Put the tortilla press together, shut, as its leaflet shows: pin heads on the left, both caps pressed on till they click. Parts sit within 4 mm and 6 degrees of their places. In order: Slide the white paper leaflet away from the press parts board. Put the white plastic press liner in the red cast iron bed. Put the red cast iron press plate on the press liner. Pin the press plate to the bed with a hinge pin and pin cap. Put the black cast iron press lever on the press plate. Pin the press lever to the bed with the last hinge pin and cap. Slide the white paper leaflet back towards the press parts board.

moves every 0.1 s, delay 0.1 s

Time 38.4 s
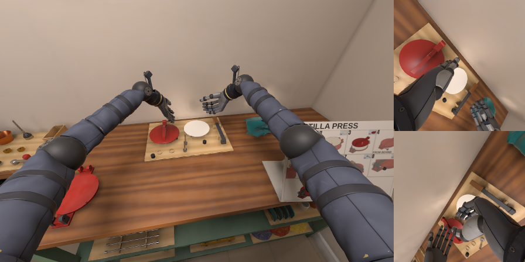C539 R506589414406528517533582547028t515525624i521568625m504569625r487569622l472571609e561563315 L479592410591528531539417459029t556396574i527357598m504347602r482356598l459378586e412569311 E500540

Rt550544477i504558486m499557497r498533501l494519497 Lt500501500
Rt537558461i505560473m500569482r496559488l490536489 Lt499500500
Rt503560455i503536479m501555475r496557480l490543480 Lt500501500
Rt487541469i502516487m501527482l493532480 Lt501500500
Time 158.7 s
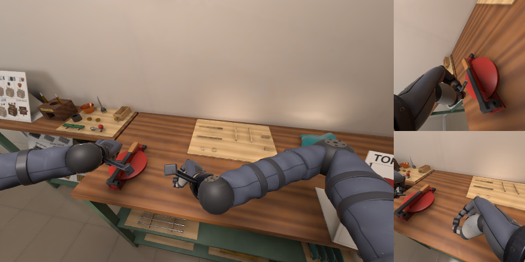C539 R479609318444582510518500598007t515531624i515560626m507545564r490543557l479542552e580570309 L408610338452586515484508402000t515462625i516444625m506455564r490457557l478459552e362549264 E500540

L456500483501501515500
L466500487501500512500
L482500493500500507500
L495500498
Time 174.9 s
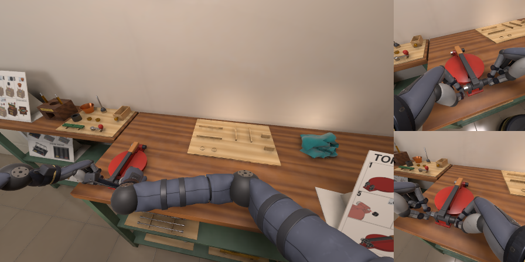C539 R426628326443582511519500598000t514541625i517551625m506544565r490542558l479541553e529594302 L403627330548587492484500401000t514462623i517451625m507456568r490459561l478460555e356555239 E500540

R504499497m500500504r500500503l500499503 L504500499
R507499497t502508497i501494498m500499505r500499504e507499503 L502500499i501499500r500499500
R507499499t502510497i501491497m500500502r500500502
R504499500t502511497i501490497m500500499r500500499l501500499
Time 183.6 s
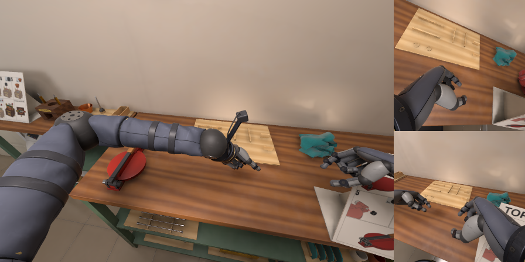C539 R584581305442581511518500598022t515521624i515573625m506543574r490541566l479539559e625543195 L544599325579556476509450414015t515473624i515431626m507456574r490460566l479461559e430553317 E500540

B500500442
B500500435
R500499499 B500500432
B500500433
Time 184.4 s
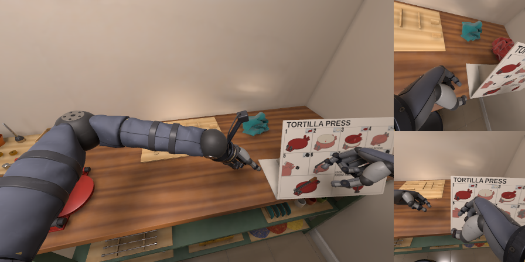C539 R584581305442581511518500598022t515521624i515573625m506543574r490541566l479539559e624543197 L544599326579556476509450414015t515473624i515431626m507456574r490460566l479461559e428553317 E500540

R498500501
R498500501 L498500501
R498500501
hold
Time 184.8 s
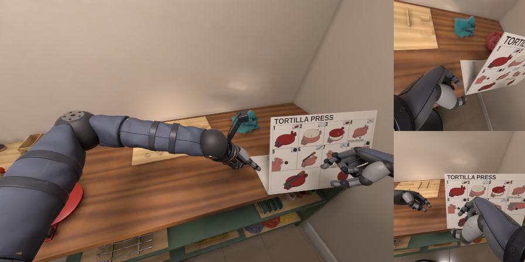C539 R584581305442581511518500598022t515521624i515573625m506543574r490541566l479539559e625543197 L544599326579556476509450414015t515473624i515431626m507456574r490460566l479461559e428553316 E500540

hold
L502500502
L512499513
L523499525
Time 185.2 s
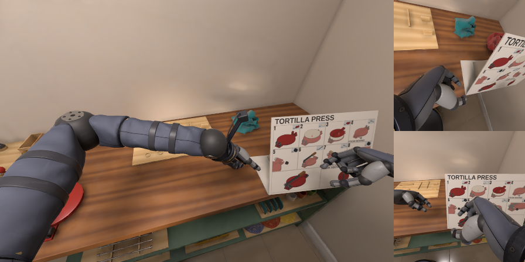C539 R584581305442581511518500598022t515521624i515573625m506543574r490541566l479539559e625543197 L544599326579556476509450414015t515473624i515431626m507456574r490460566l479461559e428553316 E500540

L531499531
L534499531e536500501
L532499521
L527499510e528506498
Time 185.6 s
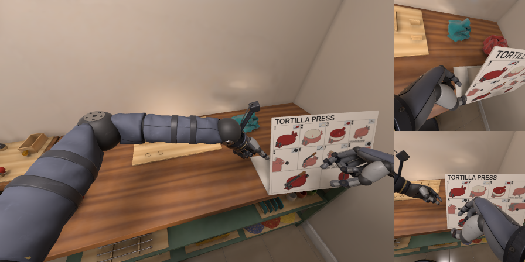C539 R584582305442581511518500598022t515521624i515573625m506543574r490541566l479539559e625543197 L558599339579556475509449414015t515473624i515431626m507456574r490460566l479461559e444554317 E500540

L519499503e521509498
L511499501e511511498
L505500501e505506499
hold
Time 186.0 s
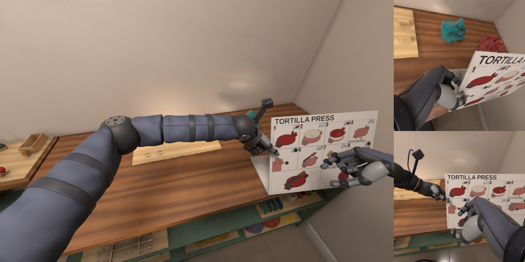C539 R584582305442581511518500598022t515521624i515573625m506543574r490541566l479539559e625543197 L565599341579556475509449414015t515473624i515431626m507456574r490460566l479461559e450558316 E500540

hold
hold
Lt500497500i500505499
Lt500496500i500506500
hold
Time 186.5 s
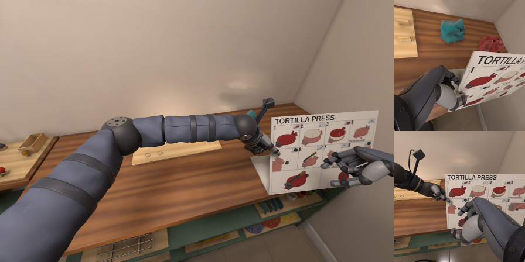C539 R584581305442581511518500598022t515521624i515573625m506543574r490541566l479539559e625543197 L566599341579556476509450414013t515472624i515433626m507456574r490460566l479461559e451557316 E500540

Lt500496500i500504500
Li501505500
Lt500497500i501505500
Lt500497500i501505500
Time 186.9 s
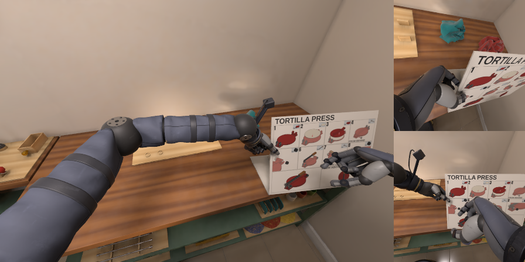C539 R584581305442581511518500598022t515521624i515573625m506543574r490541566l479539559e625543197 L566599341579556476509450414005t515468624i516439626m507456574r490460566l479461559e451557316 E500540

Lt500496500i500505500
Li500505500
Lt499496500i500506499
Lt500496500
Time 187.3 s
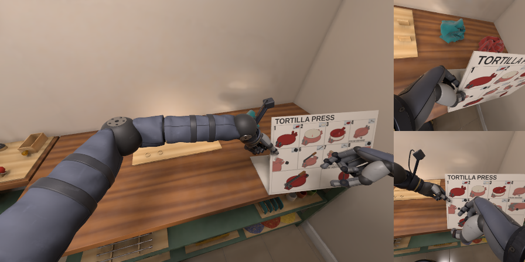C539 R584581305442581511518500598022t515521624i515573625m506543574r490541566l479539559e625543197 L566599341579556476509450414000t515464624i516445626m507456574r490460566l479461559e451557316 E500540

Lt499500500
Lt500494498i501507498m500500499l500500499
Lt502487495i503515494m500500497r500500497l500500497
L498500500t503479491i504521490l501500497
L490500500m500500497r500500497
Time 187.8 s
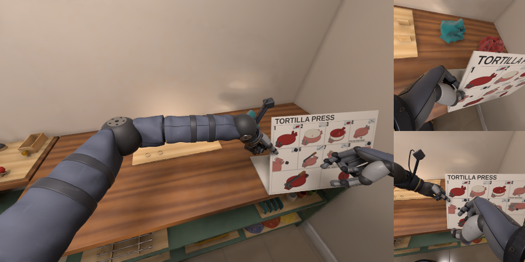C539 R584581305442581511518500598022t515521624i515573625m506543574r490541566l479539559e625543197 L566599341579556476509450414000t516462624i518449625m507456572r490460564l479461557e450557316 E500540

L480499500t502480492m500500497r500500497l501499498
L472499500i503519491m500500497l501500498
L467499500500499500500m500500497r500500497l500500498
L465500500m500500497r500500497l500500498e467497500
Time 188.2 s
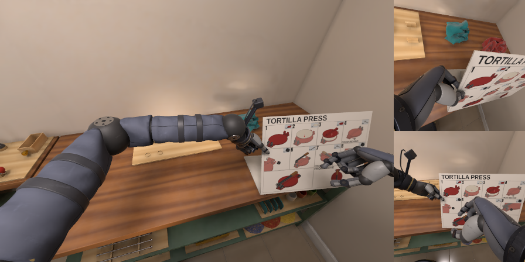C539 R584581305442581511518500598022t515521624i515573625m506543574r490541566l479539559e625543197 L555599341580556477510450414000t515462624i517449625m507456569r490460561l479461555e439558317 E500540

L465500500
L465500500500500500500m500500497r500499497l500499498
L465500500
L465500501500500500500m500500497l500499498e468497494
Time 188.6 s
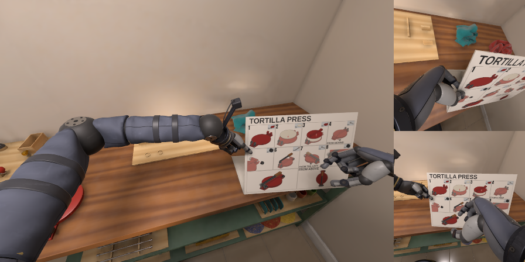C539 R584581305442581511518500598022t515521624i515573625m506543574r490541566l479539559e625543197 L539599341580556477510450414000t515462624i517449625m507456565r490459558l479460552e424558316 E500540

L465500501
L465500500500500500500m500499498r500499499l500499499
L465500499
L465500499500499500500
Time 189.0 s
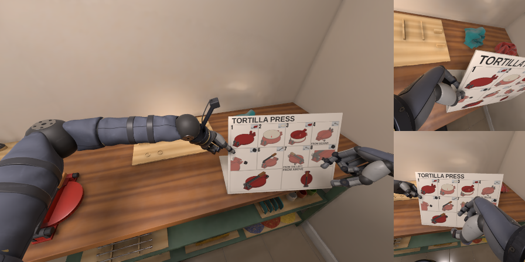C539 R584581305442581511518500598022t515521624i515573625m506543574r490541566l479539559e625543197 L524598342580556478511450414000t515462624i517449625m507455563r490459556l478459551e409557312 E500540

L466500499r499498499e471497487
L466500497e470496485
L466500496500499500500e470499483
L465500496e469498481
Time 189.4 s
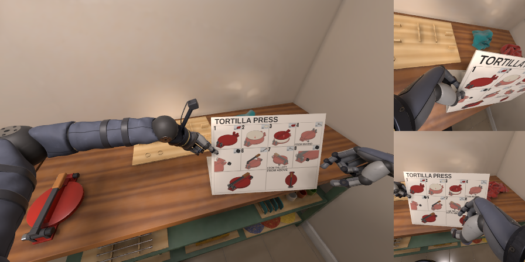C539 R584582305442581511518500598022t515521624i515573625m506543574r490541566l479539559e625543197 L508599341580556479512450414000t515461624i517449625m507455563r490457556l478458551e396557305 E500540

L465500495
L466500494499499500500
L467500493
L467500491500499500500
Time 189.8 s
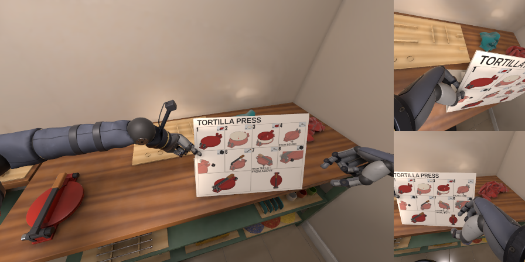C539 R584581305442581511518500598022t515521624i515573625m506543574r490541566l479539559e625543197 L493598338581556480513450415000t515461624i517450625m507455563r490457556l478458551e383556296 E500540

L466500491
L466501491500499500500e475496472
L466501491500498500500
L467501490
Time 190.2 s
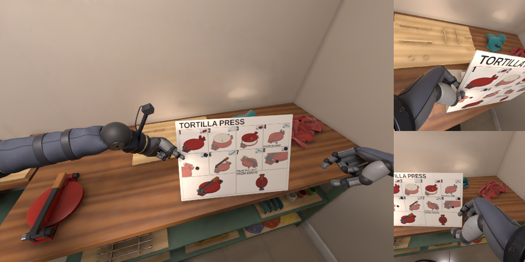C539 R584581305442581511518500598022t515521624i515573625m506543574r490541566l479539559e625543197 L478599335581556482516450415000t515462624i517450625m507455563r490457556l478458551e372555283 E500540

L467501490500499500500
L466501491
L466501491500499500500
L466501491
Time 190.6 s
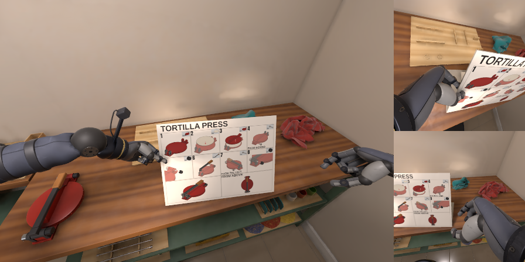C539 R584581305442581511518500598022t515521624i515573625m506543574r490541566l479539559e625543197 L464599331582556484517450415000t515462624i517450625m507455563r490457556l478458551e363555269 E500540

L466501491499499500500
L466501491499498500500
L466501491
L466501491500499500500
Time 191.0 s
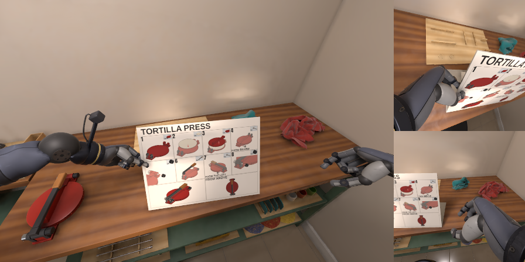C539 R584581305442581511518500598022t515521624i515573625m506543574r490541566l479539559e625543197 L449599327582555486519450416000t515462624i517450625m507455563r490457556l478458551e358555254 E500540

L466501491
L466501491500499500500
L467501491
L471501492500499500500
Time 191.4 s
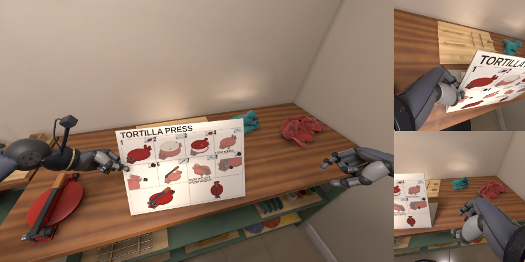C539 R584581305442581511518500598022t515521624i515573625m506543574r490541566l479539559e625543197 L434599323582555487520450416000t515462624i517450625m507455563r490457556l478458551e356554240 E500540

L476502494
L486501497
hold
hold
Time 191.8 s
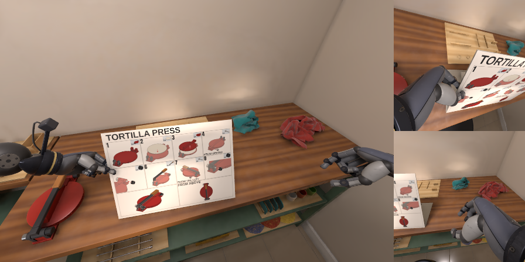C539 R584581305442581511518500598022t515521624i515573625m506543574r490541566l479539559e625543197 L428599321583555488521450416000t516462624i517450625m507455563r490457556l478458551e356553234 E500540

hold
Lt502485495i502515494
Lt501495498i501505498
L500501501t500501500i499499500
L501500501500499500500t499502500i495498500
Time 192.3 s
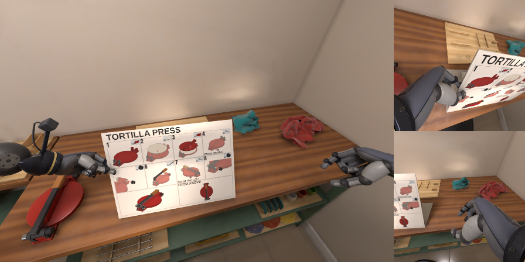C539 R584581305442581511518500598022t515521624i515573625m506543574r490541566l479539559e625543197 L428599321582555488521450416000t517463624i519449625m507455563r490457556l478458551e356553234 E500540

Lt499503500i498497500
Lt499503500i498496500
Lt499513500i498486500m500501505r500502504l500501504
L500500500t499511500i498485500m500501507r500501504l500501503
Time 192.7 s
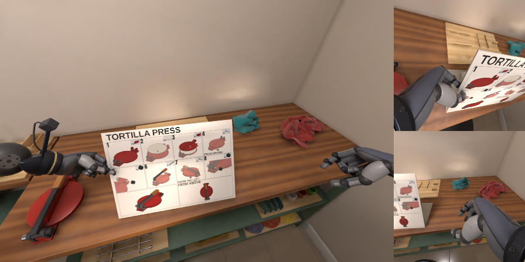C539 R584581305442581511518500598022t515521624i515573625m506543574r490541566l479539559e625543197 L428599321583555488522450416004t516468624i516444625m507456564r490457556l478459552e356553234 E500540

Lt500507500m500501504r500502507l501502506
Lt500502500i499494500m500502504l501501503
Lm500501504r500500504l500500503
Lr500500502l500500502
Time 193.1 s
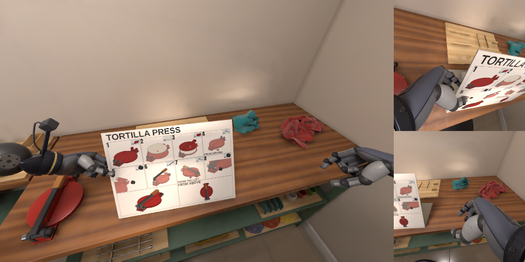C539 R584581305442581511518500598022t515521624i515573625m506543574r490541566l479539559e625543197 L428599321582555488522450416016t515476624i515432625m507458569r490459563l478460557e356553234 E500540

L499500500r500500502
L495499499500501500500m499499502
L490499498r500500502l501500501
L485498497500502501500
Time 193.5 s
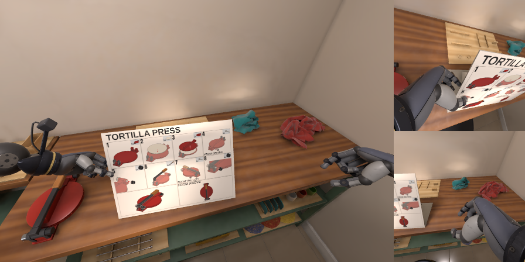C539 R584581305442581511518500598022t515521624i515573625m506543574r490541566l479539559e625543197 L426599321582555488521450416017t515476624i515431625m506457573r490459565l478461559e356553233 E500540

L480497496m500499501
L473496496500503500500
L468496495500504500500
L469496495500504500500e500502490
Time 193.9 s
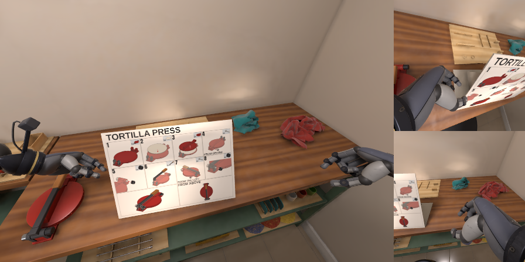C539 R584581305442581511518500598022t515521624i515573625m506543574r490541566l479539559e625543197 L414597319581556484517450415017t515476624i515431625m506456574r490459566l479460559e356552228 E500540

L473496495500503500500e500503492
L485497497
hold
hold
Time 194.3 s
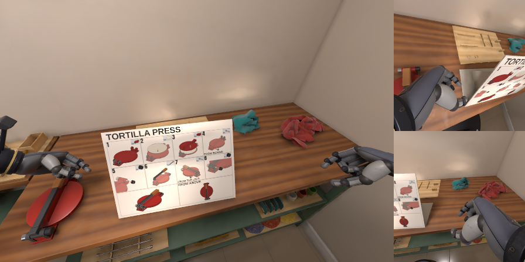C539 R584581305442581511518500598022t515521624i515573625m506543574r490541566l479539559e625543197 L407596317581556482515450414017t515476624i515431625m506456574r490459566l479460559e357552226 E500540

hold
hold
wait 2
L500501501
hold
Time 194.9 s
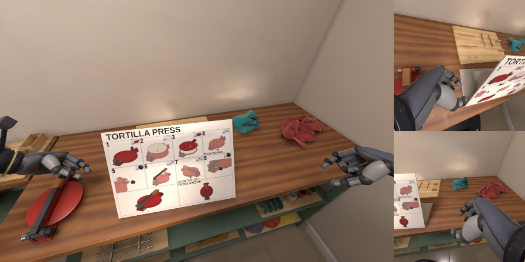C539 R584581305442581511518500598022t515521624i515573625m506543574r490541566l479539559e625543197 L407596318581556482515450415017t515476624i515431625m506456574r490459566l479460559e356552226 E500540

hold
hold
hold
hold
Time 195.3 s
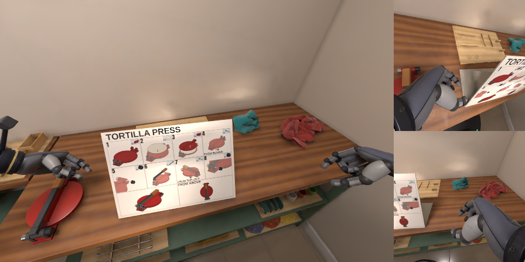C539 R584581305442581511518500598022t515521624i515573625m506543574r490541566l479539559e625543197 L407596318581556482515450415017t515476624i515431625m506456574r490459566l479460559e356552226 E500540

hold
hold
hold
hold
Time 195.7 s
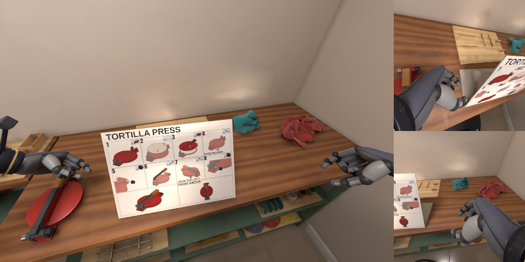C539 R584581305442581511518500598022t515521624i515573625m506543574r490541566l479539559e625543197 L407596318581556482515450415017t515476624i515431625m506456574r490459566l479460559e356552226 E500540

done
